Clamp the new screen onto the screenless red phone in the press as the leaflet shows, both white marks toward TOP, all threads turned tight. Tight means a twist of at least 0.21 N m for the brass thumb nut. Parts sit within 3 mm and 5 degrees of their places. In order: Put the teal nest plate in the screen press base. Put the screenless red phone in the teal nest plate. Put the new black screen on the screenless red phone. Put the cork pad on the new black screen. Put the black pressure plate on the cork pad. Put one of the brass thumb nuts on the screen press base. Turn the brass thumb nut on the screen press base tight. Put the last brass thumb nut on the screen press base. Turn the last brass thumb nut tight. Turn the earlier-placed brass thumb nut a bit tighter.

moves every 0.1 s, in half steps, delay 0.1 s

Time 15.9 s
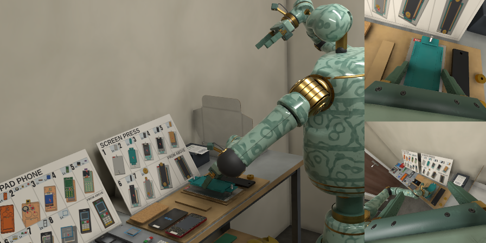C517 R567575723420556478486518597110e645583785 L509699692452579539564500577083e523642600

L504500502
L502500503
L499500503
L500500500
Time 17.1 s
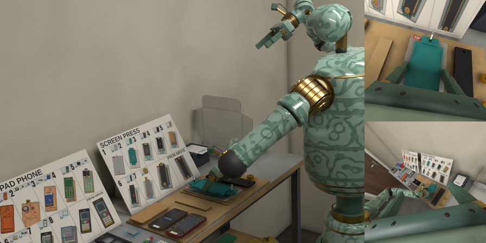C517 R567575723420556478486518597110e645583785 L509703692452579539564501577083e524644601

L500510500
L500508500
L502506499
hold
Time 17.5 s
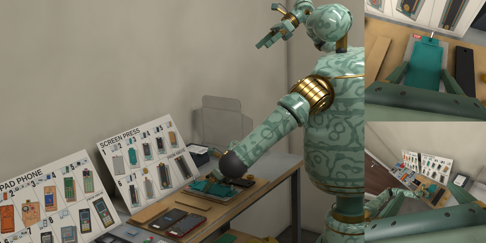C517 R567575723420556478486518597110e645583785 L509705692452579539564500577083e525644601

hold
L501502497499500498513
L501496497
L500478500
L499458498
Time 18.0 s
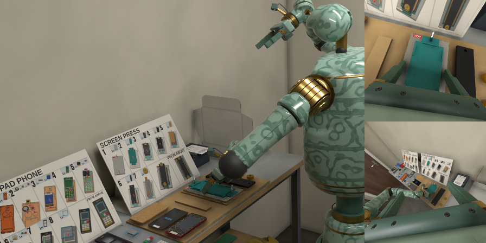C517 R567575723420556478486518597110e645583785 L509704692453579539564500577096e525644601

L494450485500490500500
L487452469500478500500
L482468457500468500500
L480486449500462500500
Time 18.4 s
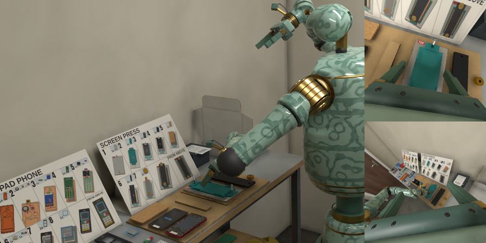C517 R567575723420556478486518597110e645583785 L508695688450579535558500582096e523641598

L478498446500462500500
L481500446500462500500
L481498446499460498500
L480498445497460499500
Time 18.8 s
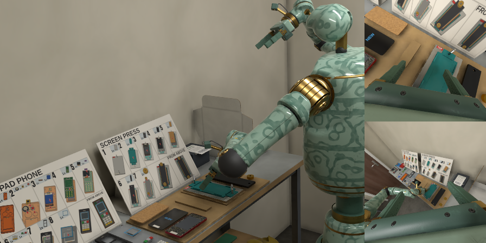C517 R567575723420556478486518597110e645583785 L503693677442579521533499595096e524641595

L480500445498462501500
L482500445500462500500
L482498445500460500500
L482498445499462498500
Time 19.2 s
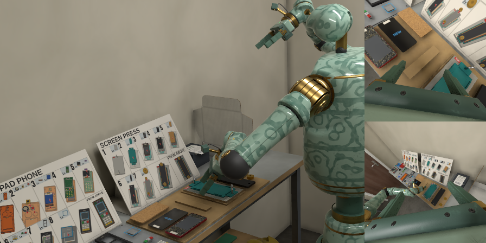C517 R567575723420556478486518597110e645583785 L499693665439579503504499600096e525641592

L483498447499462498500
L483498447498462501500
L483500447498462501500
L483498447499462498500
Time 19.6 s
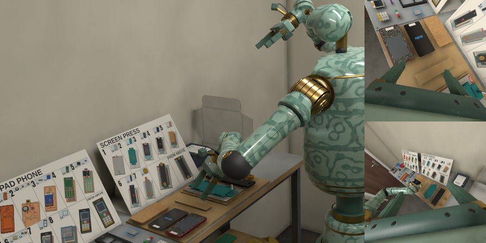C517 R567575723420556478486518597110e645583785 L495692654441580485475499597096e526640590

L485498446499462498500
L485498446500462500500
L486498448500462500500
L487498450500462500500
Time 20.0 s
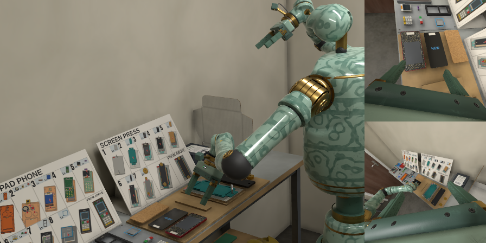C517 R567575723420556478486518597110e645583785 L492692642449580469448500586096e526639587

L488500456500466500500
L490502462499472498500
L492510470499478498500
L495516480500484500500
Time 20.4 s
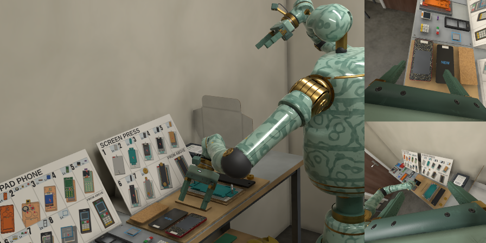C517 R567575723420556478486518597110e645583785 L489692632458580457428500570096e526637586

L498512489
hold
hold
L501500502
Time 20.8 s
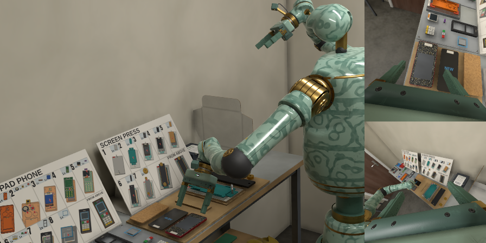C517 R567575723420556478486518597110e645583785 L488695629462580454423500564096e526637585

L499502498500500500481
L487514485
L477528472
L476536470
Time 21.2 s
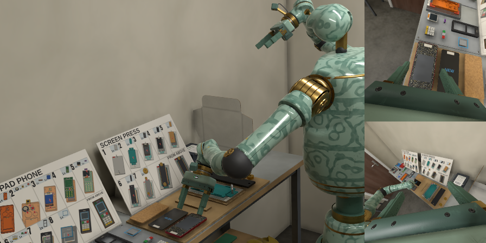C517 R567575723420556478486518597110e645583785 L486697627462580454423500564077e527637585

L481536474
L488530484
L496522493
L500512500
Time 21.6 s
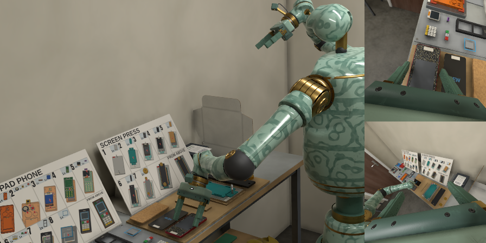C517 R567575723420556478486518597110e645583785 L482705623462580454423501564077e528638584

hold
hold
hold
hold
L502500499500500500489
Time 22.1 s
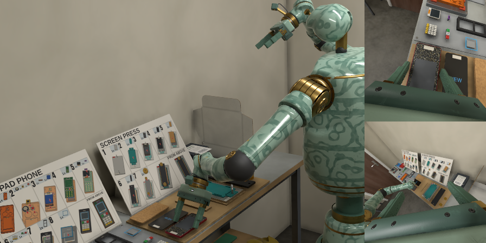C517 R567575723420556478486518597110e645583785 L482706623462580454423500564077e528639584

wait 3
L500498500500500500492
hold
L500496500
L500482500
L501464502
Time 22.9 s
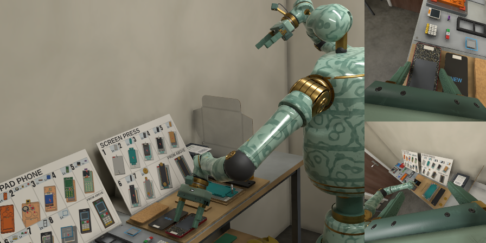C517 R567575723420556478486518597110e645583785 L483705623462580454423500564072e528638584

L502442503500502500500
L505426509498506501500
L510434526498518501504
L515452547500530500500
